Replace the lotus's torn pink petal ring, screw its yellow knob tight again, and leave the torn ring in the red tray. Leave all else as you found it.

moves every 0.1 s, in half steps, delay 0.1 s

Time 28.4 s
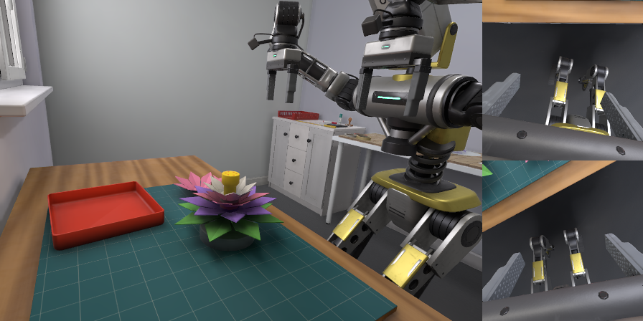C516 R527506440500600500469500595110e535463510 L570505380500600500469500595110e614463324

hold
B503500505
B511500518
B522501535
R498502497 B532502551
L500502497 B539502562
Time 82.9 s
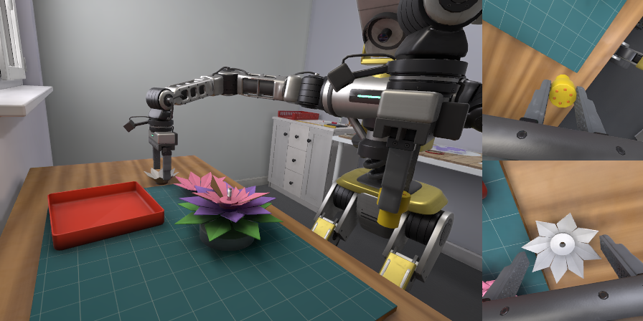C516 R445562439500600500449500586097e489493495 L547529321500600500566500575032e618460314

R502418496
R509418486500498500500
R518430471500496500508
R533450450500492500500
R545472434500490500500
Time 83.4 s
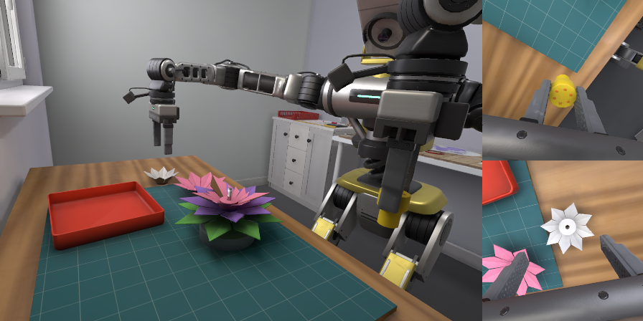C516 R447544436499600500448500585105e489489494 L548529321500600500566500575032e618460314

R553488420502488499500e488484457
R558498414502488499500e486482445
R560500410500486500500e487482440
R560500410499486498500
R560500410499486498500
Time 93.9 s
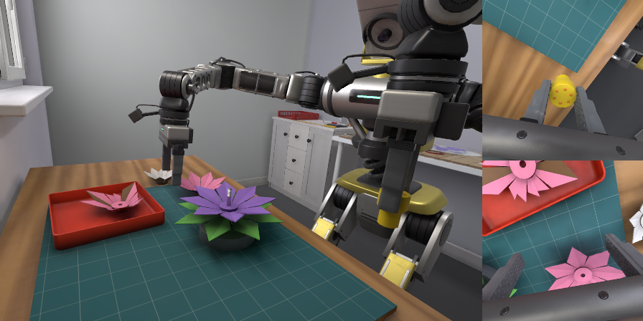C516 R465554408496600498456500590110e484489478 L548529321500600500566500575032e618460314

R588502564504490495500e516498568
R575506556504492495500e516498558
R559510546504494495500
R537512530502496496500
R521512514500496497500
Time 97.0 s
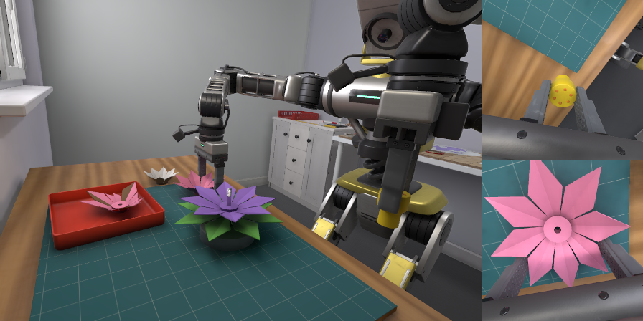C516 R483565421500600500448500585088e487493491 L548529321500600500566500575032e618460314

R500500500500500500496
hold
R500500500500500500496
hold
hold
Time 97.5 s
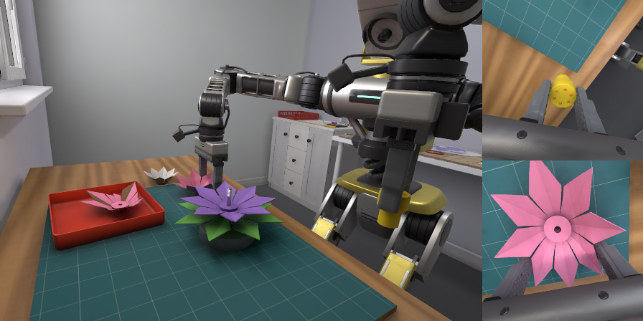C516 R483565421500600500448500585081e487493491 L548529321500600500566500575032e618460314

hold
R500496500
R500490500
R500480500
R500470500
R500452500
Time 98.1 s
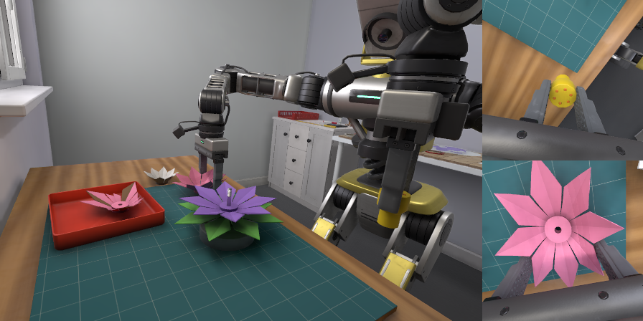C516 R483561421500600500448500585081e488492491 L547529321500600500566500575032e618460314

R500436500
R500428500e505472504
R500432500
R500446500
R501464502
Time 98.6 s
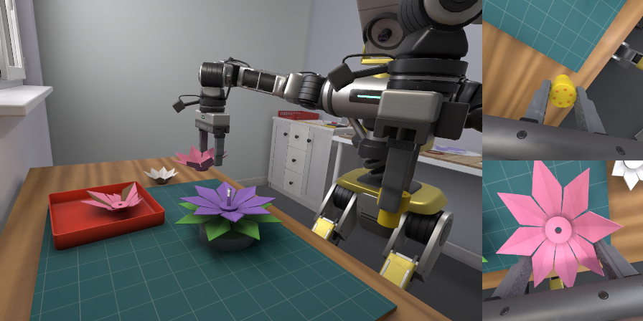C516 R483545421500600500448500585081e489487493 L548529321500600500566500575032e618460314

R500482500
hold
hold
hold
R504494489
R509488476
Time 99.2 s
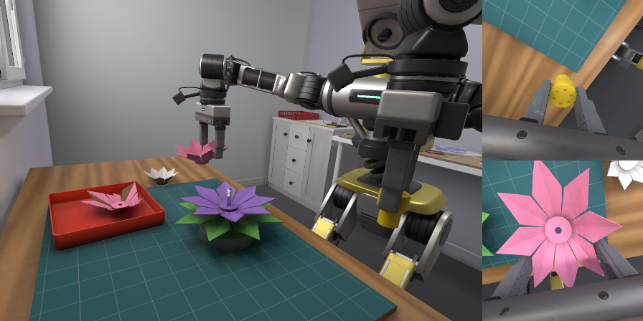C516 R483542421501600500448500585081e489486492 L548529321500600500566500575032e618460314

R520478453
R528474431498500501500
R538478411498500504500e486470415
R542486399496500505500e491470402
R544492395495500504500e498474394
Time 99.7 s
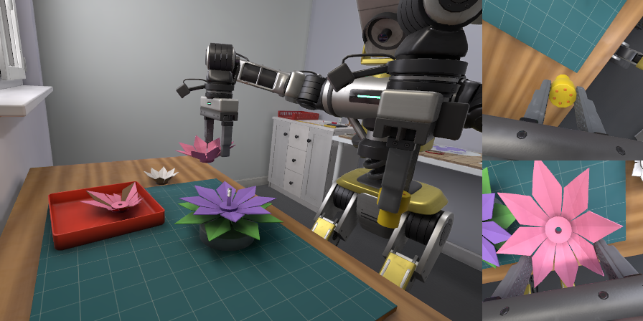C516 R490537404499600500448500585081e485479473 L547529321500600500566500575032e618460314

R544498392495500504500
R542500396495500504500
R540502403495500504500
R533506420495500504500
R526510441495500504500
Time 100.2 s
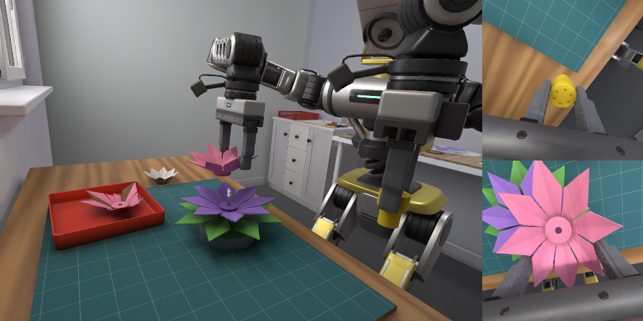C516 R500537377495600496448501586081e488477447 L548529321500600500566500575032e618460314

R514510465
R505510484498500501500
R502506496
R500502500
hold
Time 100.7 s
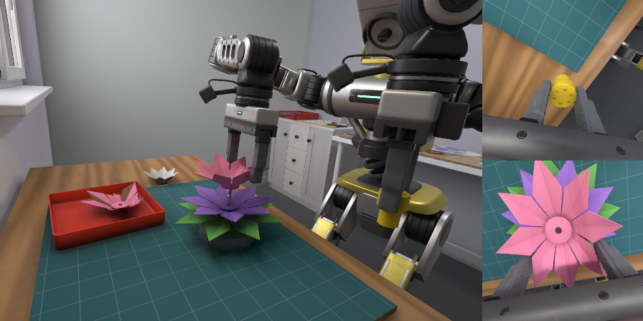C516 R503539370494600495448501586081e489478443 L547529321500600500566500575032e618460314

hold
R500500500
hold
R500502500
hold
R500506500
R500508500
R500508500
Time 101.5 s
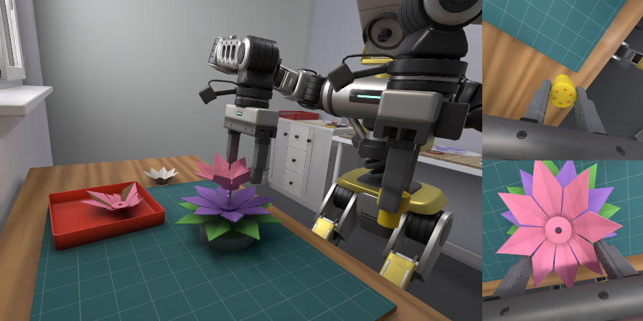C516 R503540370494600495448501586081e489478443 L548529321500600500566500575032e618460314

R500508500
R500506500
R500504500
hold
hold
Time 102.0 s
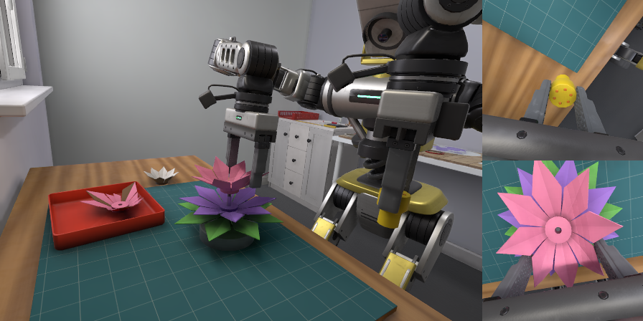C516 R503541370494600495448501586081e489479442 L548529321500600500566500575032e618460314

hold
R500502500
R500506500
R500512500
R500516500
R500520500
R500522500
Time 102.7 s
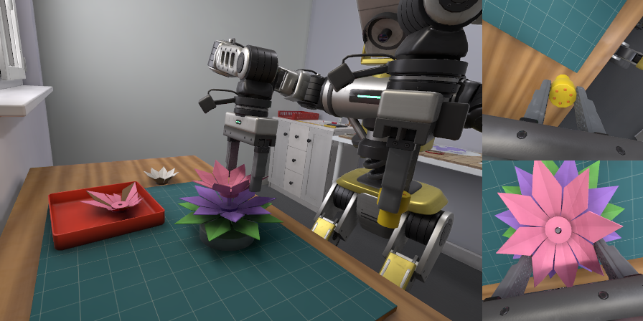C516 R503544370494600495448501586081e488481442 L547529321500600500566500575032e618460314

R500522500
R500520500
R500514500
R500506500
R500502500
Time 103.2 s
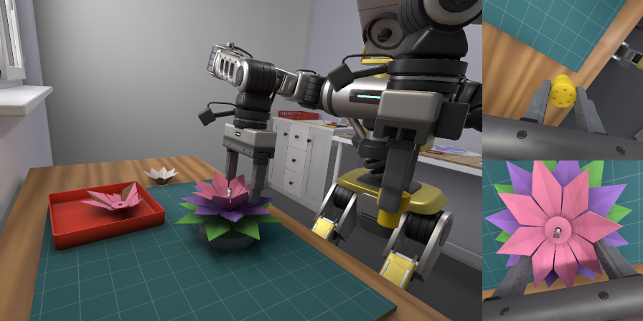C516 R503549370494600495448501586081e488483442 L547529321500600500566500575032e618460314

hold
hold
hold
R500500500500500500530
hold
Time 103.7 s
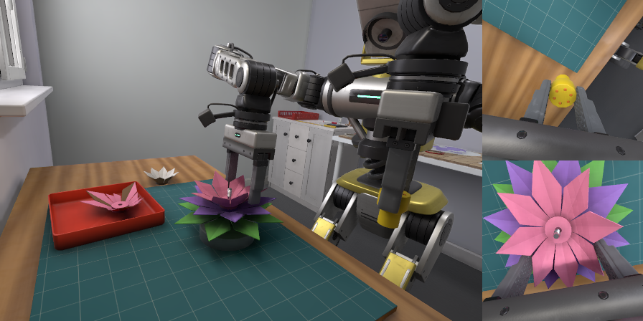C516 R503549370494600495448501586082e488483442 L548529321500600500566500575032e618460314

hold
hold
hold
hold
R500494500
R500486500
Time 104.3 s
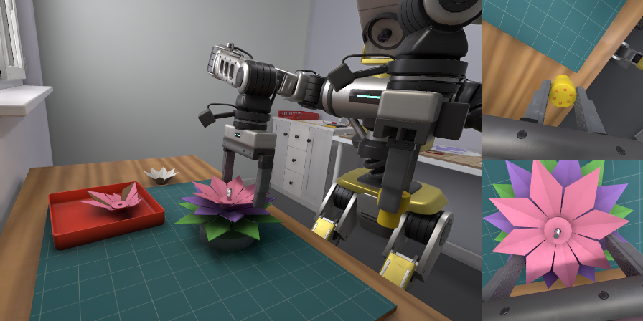C516 R503549370494600495448501586110e488483442 L547529321500600500566500575032e618460314

R501472502
R499462506e503476508
R490462517
R477466532502500499496
R457478550
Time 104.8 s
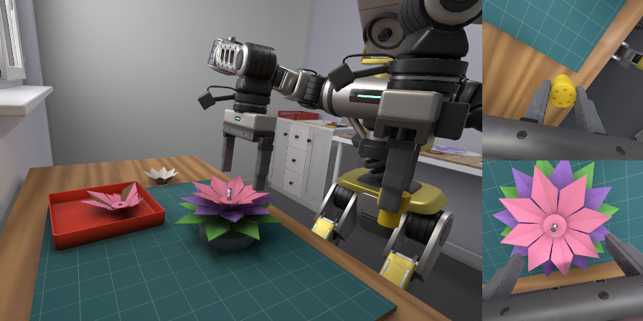C516 R501540374494600495448501586106e488478446 L548529321500600500566500575032e618460314

R442488566502500499496
R430498580503500498500
R426502585503500498496
R424504585e496508588
R425504586503500498500
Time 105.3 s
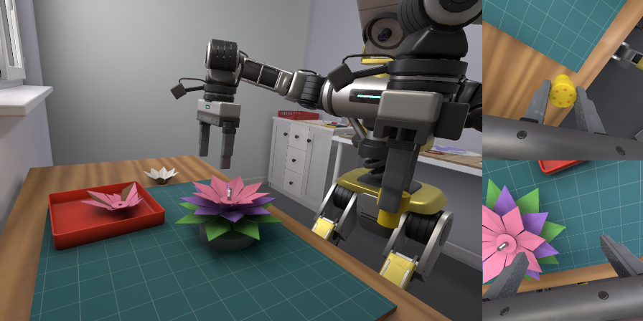C516 R485539392495600496448501586098e485480464 L547529321500600500566500575032e618460314

R424502585
R424502585503502498500
R424502585503502498500
R425502584
R425504584502500499500
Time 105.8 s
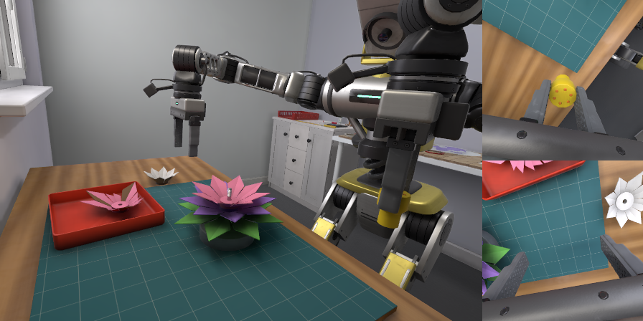C516 R463539417498600498449501586098e487485487 L548529321500600500566500575032e618460314

R427504582503500498500e512508539
R432510579e510504530
R439518568502500499500
R454536552
R469554536
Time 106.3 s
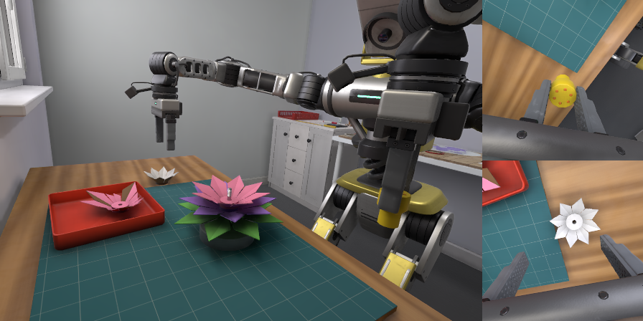C516 R447544436500600499449501586098e489488495 L548529321500600500566500575032e618460314

R483566518
R495570506
R500556500
R500538500
R499518498
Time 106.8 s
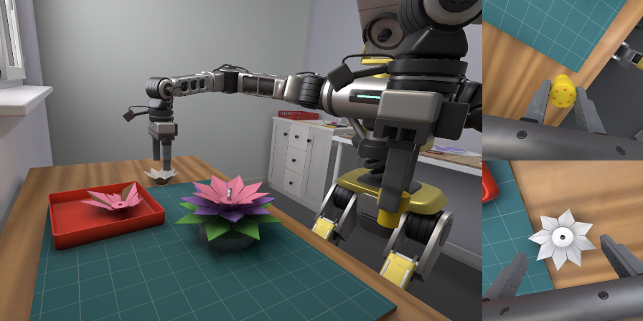C516 R444559439500600500449500586098e489493495 L547529321500600500566500575032e618460314

hold
hold
R500500500
R500500500502500499500
R500504500
R500508500
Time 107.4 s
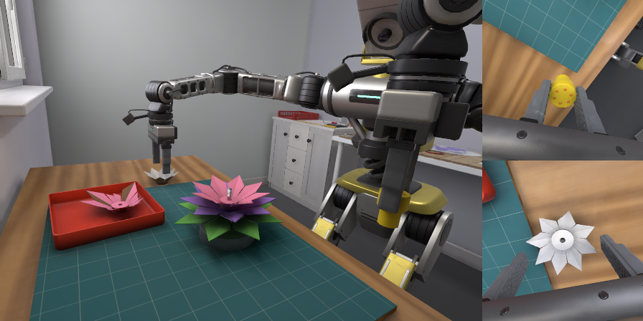C516 R444560439500600500449500586098e489493494 L548529321500600500566500575032e618460314

R501514502
R500520500
R500522500
R500522500
R500516500
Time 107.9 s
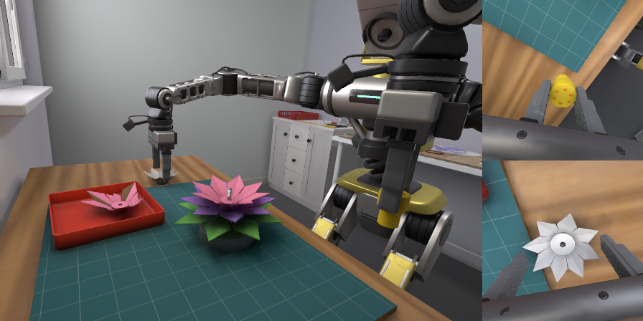C516 R444565439500600500449500586098e488495494 L547529321500600500566500575032e618460314

R500510500
R500506500
hold
hold
R500498500500500500497
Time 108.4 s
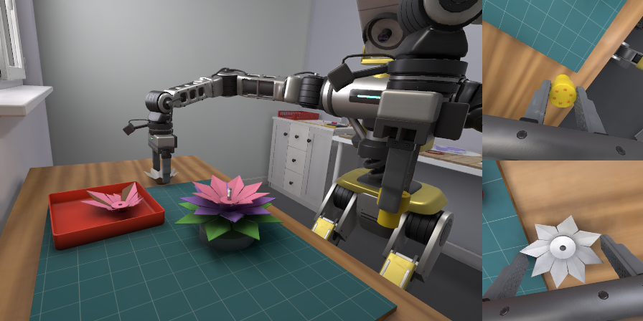C516 R444567439500600500449500586098e488495493 L547529321500600500566500575032e618460314

hold
R500500500
R501500502500500500497
hold
R500500500500500500497
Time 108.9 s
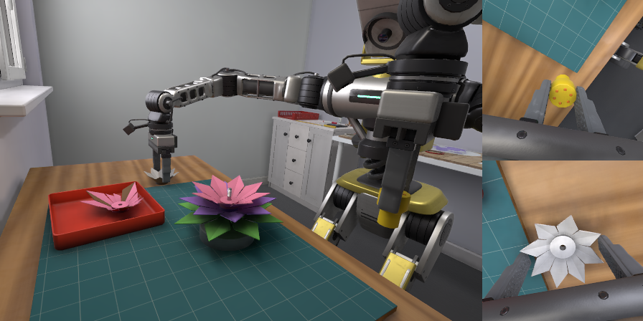C516 R445566439500600500449500586092e488495494 L548529321500600500566500575032e618460314

hold
R500500500500500500497
R500500500
R500500500500500500497
hold
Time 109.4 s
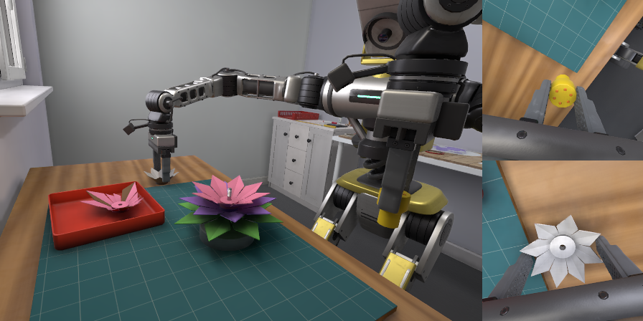C516 R445566439500600500449500586083e488495494 L548529321500600500566500575032e618460314

R500500500500500500497
hold
hold
hold
R500500500500500500497
hold
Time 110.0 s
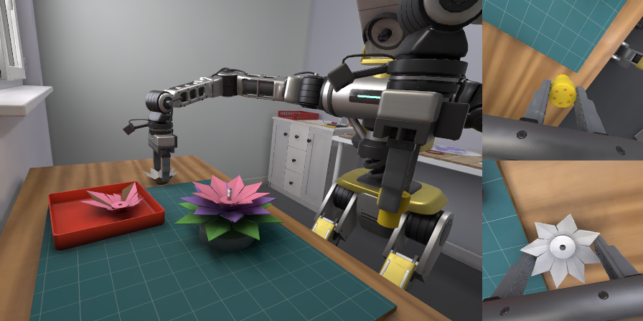C516 R445566439500600500449500586081e488495494 L548529321500600500566500575032e618460314

hold
R500496500
R500490500
R500476500
R500462500
R500442500
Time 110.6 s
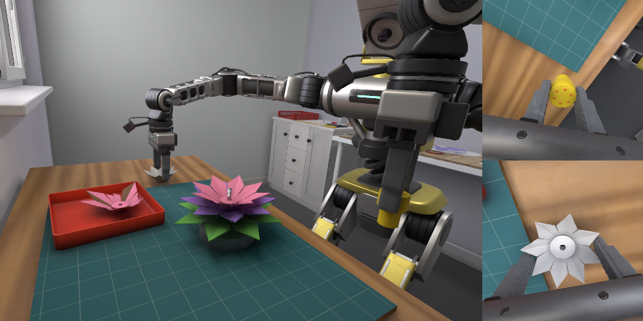C516 R444563439500600500449500586080e488494494 L547529321500600500566500575032e618460314

R500426500e505474506
R500416500e504468502
R500416500
R499434498
R499454498
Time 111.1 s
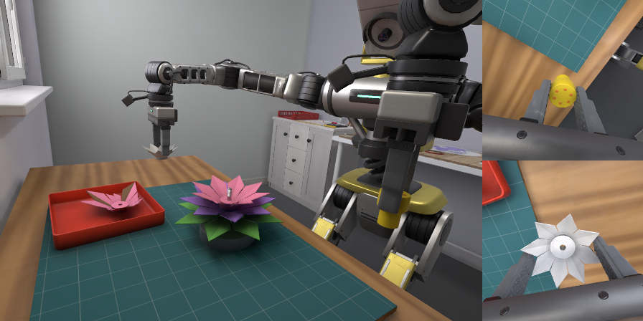C516 R445545439500600500449500586080e489489495 L548529321500600500566500575032e618460314

R500478500
R500492500
hold
R500500500
R502500499
R507498492
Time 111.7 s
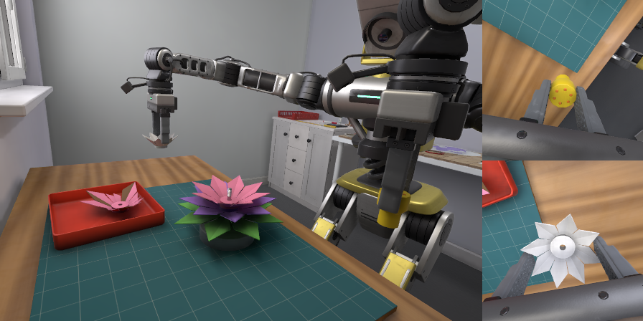C516 R444539439500600500449500586080e489487495 L547529321500600500566500575032e618460314

R514494482
R527488462
R539484446
R551482432
R560484423
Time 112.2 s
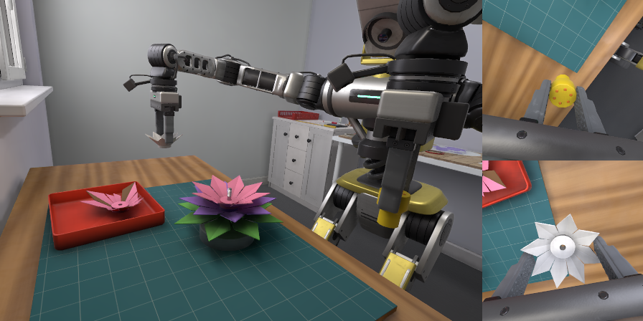C516 R451536429500600500449500586080e488485490 L548529321500600500566500575032e618460314

R563488418e490480453
R564494415e491478444
R564498415
R564500415
R564500415
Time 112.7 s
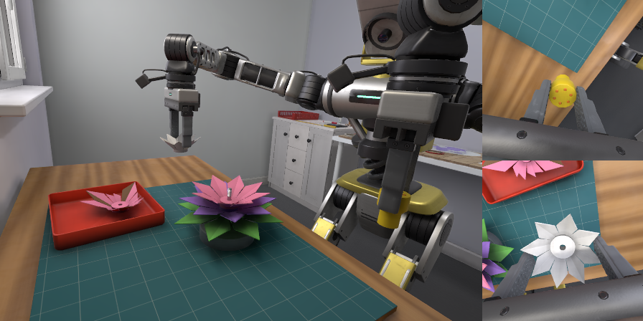C516 R468534407500600501449499586080e485481475 L548529321500600500566500575032e618460314

R564500415
R565500414
R564500415e508486421
R564500415e513486418
R562500416e517490420
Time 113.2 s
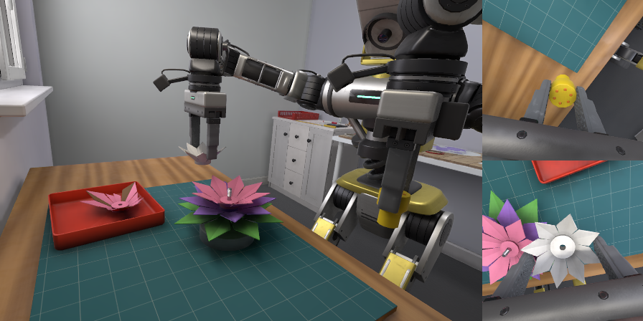C516 R484534384500600501449499586080e486478454 L547529321500600500566500575032e618460314

R556504425
R546508438
R534512455
R521514472
R509512488
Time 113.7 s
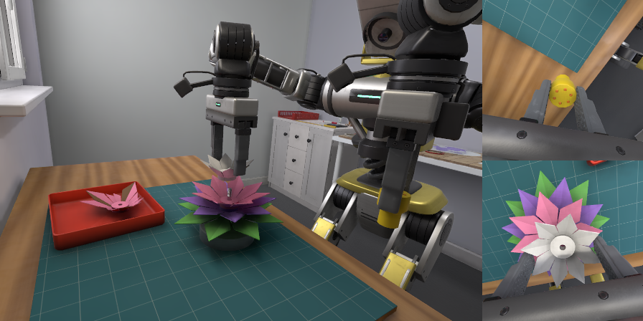C516 R497536368500600501449499586080e490478438 L548529321500600500566500575032e618460314

R502510496
R500506500
hold
hold
hold
hold
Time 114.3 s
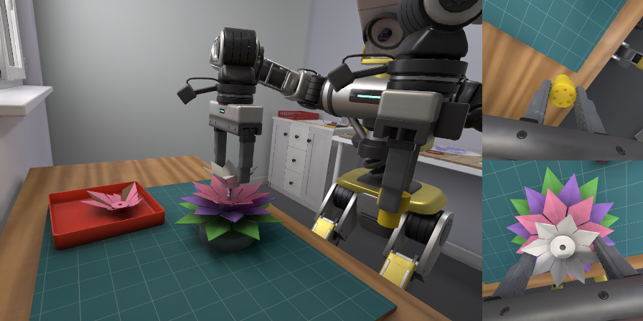C516 R498538367500600500449500586080e490479438 L547529321500600500566500575032e618460314

R498502501
R498504501
R500506500
R500506500
R500508500
R500510500
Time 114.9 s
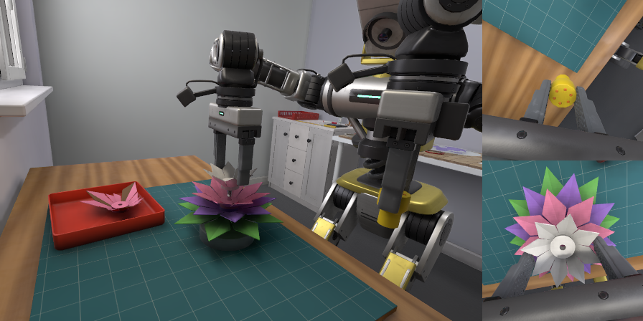C516 R497539367500600500449500586080e490480438 L548529321500600500566500575032e618460314

R500508500
R500506500
R500504500
hold
hold
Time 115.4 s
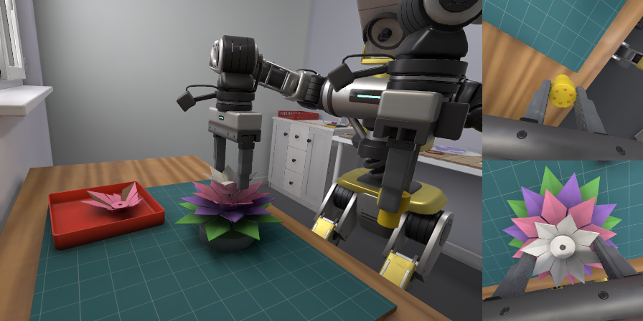C516 R497541367500600500449500586080e490480438 L547529321500600500566500575032e618460314

hold
R500502500
R500506500
R500510500
R500514500
R500516500
R500516500
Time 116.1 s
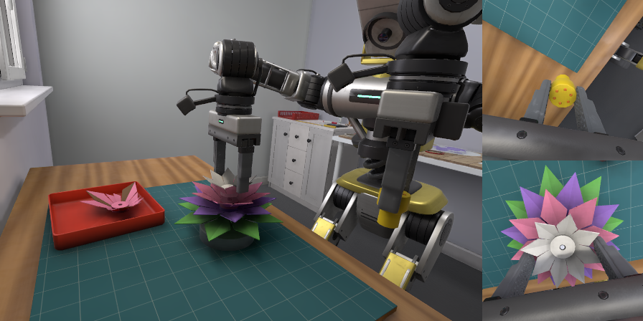C516 R497543367500600500449500586080e490482438 L548529321500600500566500575032e618460314

R500514500
R500514500
R500504500
hold
hold
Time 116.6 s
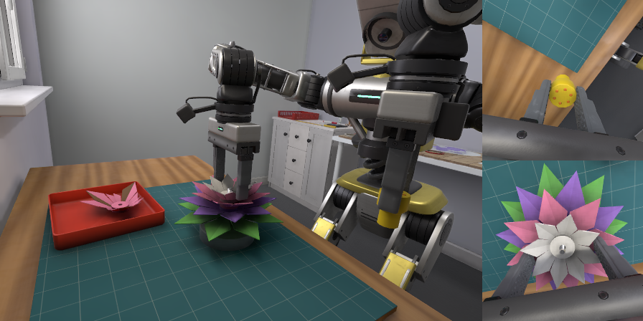C516 R497545367500600500449500586080e490483438 L548529321500600500566500575032e618460314

R500500500500500500517
hold
hold
hold
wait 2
R498494501
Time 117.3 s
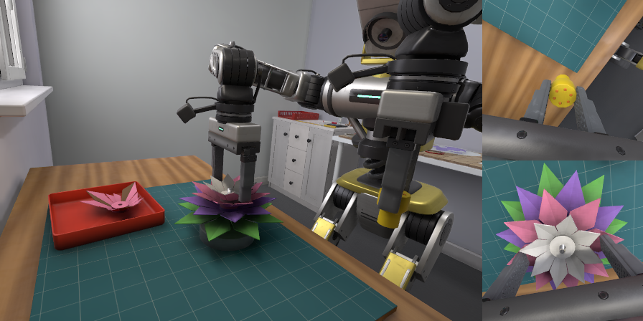C516 R497545367500600500449500586097e490483438 L548529321500600500566500575032e618460314

R498488501 L498500501
R500476503 L492500509
R499468508 L479500518500502500500
R494464525 L461502534500506500500
R491466544 L443502550500508500500
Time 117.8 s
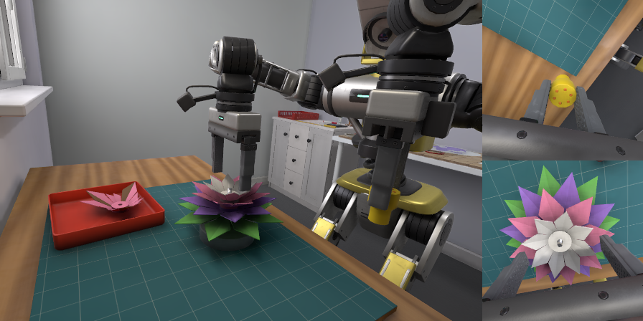C516 R497539369500600500449500586097e489480441 L543529325500600500568500574032e613459315

R484472569e484480569 L428500564500508500500
R480480587e483484588 L420502573500510500500
R477486600e486492601 L415502576500510500500
R478488604500500500500 L414502575501510502500
R478488607 L416502575501510502500
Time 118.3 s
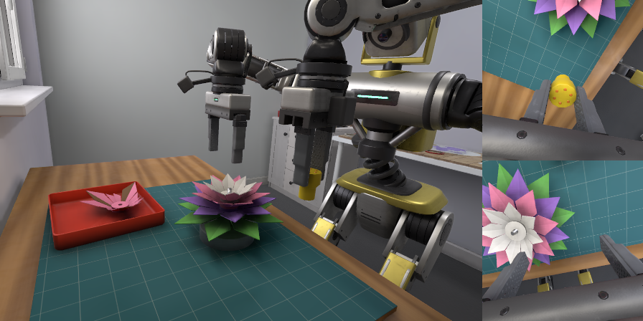C516 R492534392500600500449500586097e486477464 L522530344501600500574499567032e590458325

R476486605 L418502574500510503500
R476486605 L418504574498510501500
R477486602 L422504569500510500500
R480488593 L433512558501508502500
R483490578e524512572 L450518543501506502500
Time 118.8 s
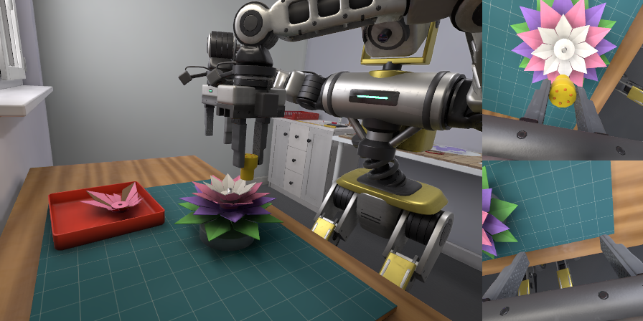C516 R486530419500600499449501586097e489482491 L502531363500600500579499561032e569465341

R489494556 L469524526
R494496535 L485524514498502501500
R496498515 L495520504
R498498504 L499514498
L500508497
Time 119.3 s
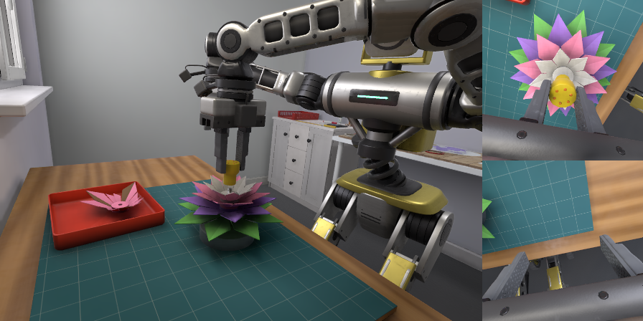C516 R485529428500600500449500586097e492483499 L497537366500600500581500559032e565469345

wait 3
L501500502
L501502502502498499500
L500504500500496500500
L500506500500490500500
L501506502500484500500
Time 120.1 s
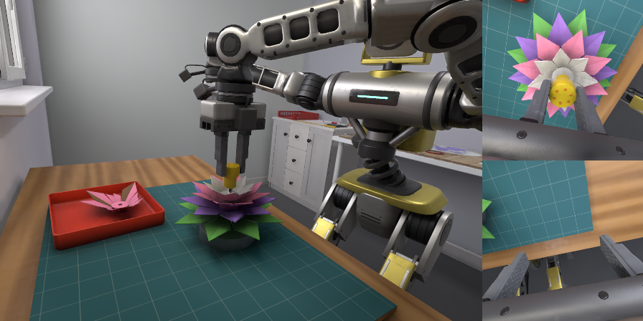C516 R485529428500600500449500586097e492483499 L498538366500600500579500561032e565469345

L501508502500480500500
L500510500500478500500
L500512500500482500500
L500512500500488500500
L500508500
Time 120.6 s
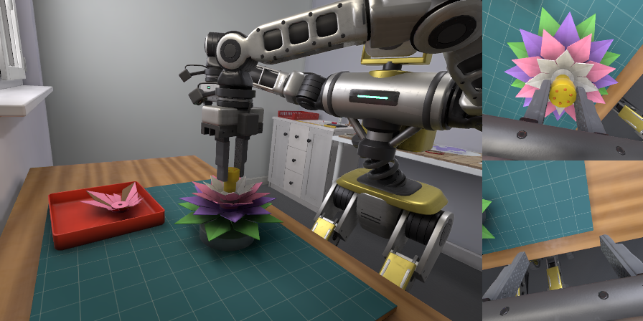C516 R485529428500600500449500586097e492483499 L498540367500600500568500573032e565469345

L500506500
hold
hold
L500506500500546500500
L500506500500590500500
L500506500500610500500
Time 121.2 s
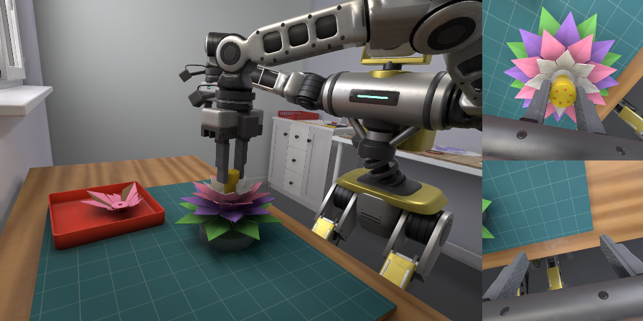C516 R485529428500600500449500586097e492483499 L498540366500600500581500559032e564471344

L500506500500614500500
L500506500500614500500
L500506500500614500500
L500506500500614500500
L500506500500614500500
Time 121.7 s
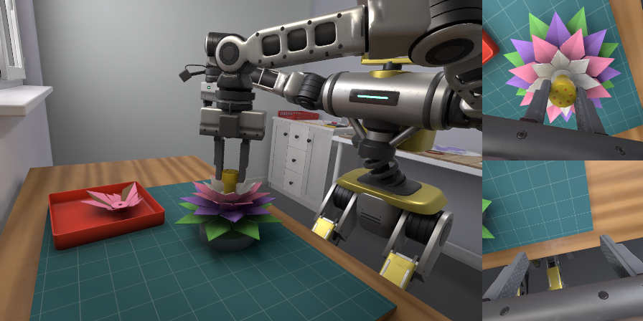C516 R485529428500600500449500586097e492483499 L498540366500600500593500462032e564475341

L500506500500614500500e501514492
L500506500500614500500
L500506500500614500500
L502506499502614499500
L502506499500614500500
